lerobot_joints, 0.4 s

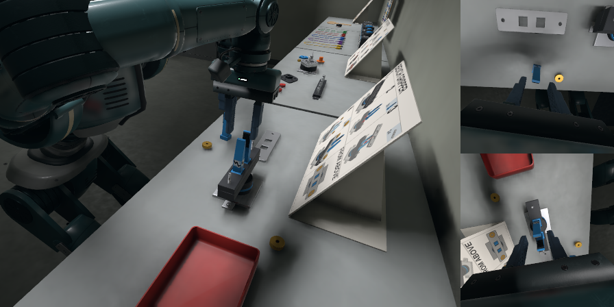R joints 122 32 -101 100 -62 92 -14, 424 -110 169, 0 0 -100, -98 18 0, 40. L joints 128 41 -109 123 -63 81 54, 347 135 117, 1 -1 -100, -35 -94 0, 44. Torso joints 261. Base. Camera 485 -604 428, -13 83 -54, 98 20 7
{"right_j1.pos": 122.2, "right_j2.pos": 31.7, "right_j3.pos": -101.3, "right_j4.pos": 99.7, "right_j5.pos": -62.4, "right_j6.pos": 91.9, "right_j7.pos": -14.1, "right_grip.pos": 36, "left_j1.pos": 127.8, "left_j2.pos": 41.1, "left_j3.pos": -109.4, "left_j4.pos": 122.7, "left_j5.pos": -63.3, "left_j6.pos": 80.8, "left_j7.pos": 54.2, "left_grip.pos": 40, "t1.pos": 260.5, "forward.pos": 0.0, "left.pos": 0.0, "turn_left.pos": 0.0}

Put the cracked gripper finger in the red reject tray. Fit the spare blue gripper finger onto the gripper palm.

{"right_j1.pos": 120.8, "right_j2.pos": 32.1, "right_j3.pos": -102.0, "right_j4.pos": 101.1, "right_j5.pos": -63.9, "right_j6.pos": 90.3, "right_j7.pos": -13.5, "right_grip.pos": 36, "left_j1.pos": 126.0, "left_j2.pos": 41.2, "left_j3.pos": -110.7, "left_j4.pos": 123.8, "left_j5.pos": -65.7, "left_j6.pos": 79.1, "left_j7.pos": 55.0, "left_grip.pos": 40, "t1.pos": 260.5, "forward.pos": 0.0, "left.pos": 0.0, "turn_left.pos": 0.0}
